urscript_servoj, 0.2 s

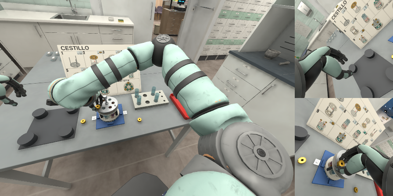R joints 107 41 -91 108 112 -120 172, 494 -78 115, 0 0 -100, 75 -66 0, 18, tips 13 24 105, 20 55 106, 5 55 106. L joints 119 62 -103 98 103 -55 61, 587 135 202, 0 0 -100, -94 34 0, 29, tips 12 -19 104, 20 -61 105, 5 -61 105. Torso joints 221. Base. Camera 142 -52 496, 52 -47 -71, -60 -79 9
servoj([1.8718, 0.7127, -1.5830, 1.8888, 1.9547, -2.0951, 2.9994]) # right
rq_move(199) # right
set_thumb([0.013, 0.024, 0.105]) # right
set_index([0.020, 0.055, 0.106]) # right
set_middle([0.005, 0.055, 0.106]) # right
servoj([2.0829, 1.0876, -1.8010, 1.7097, 1.7995, -0.9625, 1.0566]) # left
rq_move(162) # left
set_thumb([0.012, -0.019, 0.104]) # left
set_index([0.020, -0.061, 0.105]) # left
set_middle([0.005, -0.061, 0.105]) # left
set_torso([0.221])
set_base([0.000, 0.000, 0.0000])

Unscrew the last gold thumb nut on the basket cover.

servoj([1.8277, 0.7485, -1.5381, 1.9367, 1.8687, -2.0709, 2.8825]) # right
rq_move(249) # right
set_thumb([0.013, 0.029, 0.103]) # right
set_index([0.020, 0.051, 0.105]) # right
set_middle([0.005, 0.051, 0.104]) # right
servoj([2.0836, 1.0871, -1.8012, 1.7103, 1.7991, -0.9631, 1.0580]) # left
rq_move(161) # left
set_thumb([0.012, -0.018, 0.104]) # left
set_middle([0.005, -0.060, 0.105]) # left
